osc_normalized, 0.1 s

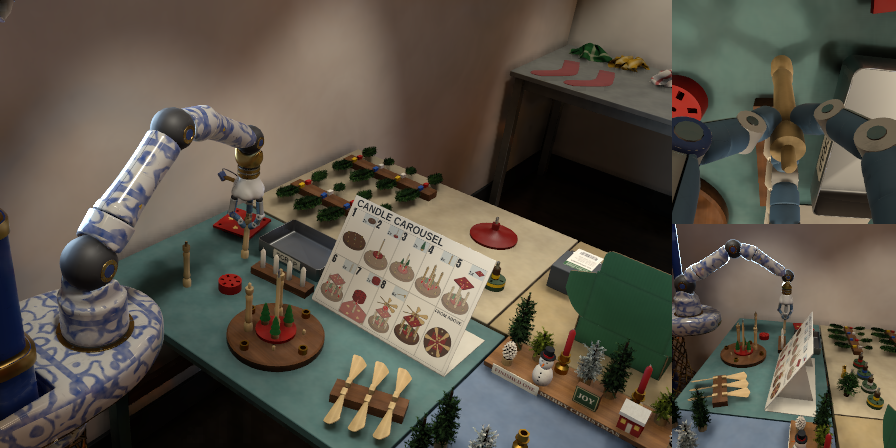R 624 103 869, 0 0 -100, 91 -41 0, 8, tips 0 -11 145, 11 7 146, -10 7 146. Base. Camera -660 -1124 1937, 70 50 -51, 62 -78 9

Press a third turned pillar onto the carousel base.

[-0.012, -0.031, 0.096, 0.000, 0.000, 0.000, 0.39, 0.000, 0.000, 0.000, 0.000, 0.000, 0.000, 0.000, 0.000, 0.000, 0.000, 0.000, 0.000]
